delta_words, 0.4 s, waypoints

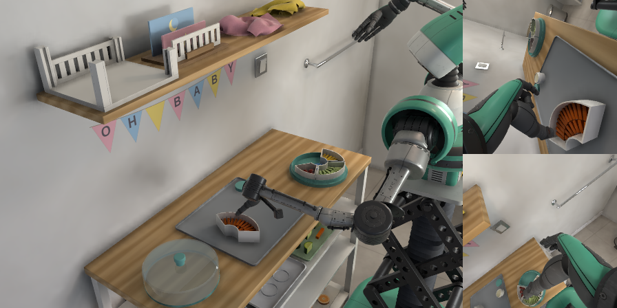R 478 512 1745, -70 60 -39, -16 41 90, 96, tips 15 -12 123, 21 106 124, 4 106 125, -13 107 122, -28 104 102. L 17 910 1211, -46 83 33, -57 1 -82, 55, tips 14 1 124, 15 -94 125, 6 -43 74, -10 -40 66, -21 -39 60. Base. Camera 1007, -2 51 86, 100 4 0

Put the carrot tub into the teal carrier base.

R right 0t500500500 L left 23 down 18 near 23 ccw 1 tipleft 1 open 1t500500500i500500500m500500500r500500500l500500499 B500500500
